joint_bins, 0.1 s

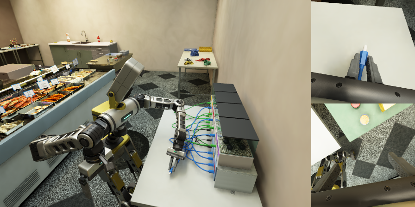R joints 165 70 -138 88 -69 115 -168, 350 -460 361, 0 0 -100, 0 -100 0, 110. L joints 80 34 -100 99 -78 38 -35, 435 -13 51, 2 -67 -75, -100 -3 0, 16. Torso joints 379. Base. Camera 760 -751 911, -45 77 -45, 87 50 -2

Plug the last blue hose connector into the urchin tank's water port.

128 128 128 128 128 128 128 255 136 130 123 137 109 123 163 1 128 128 128 128
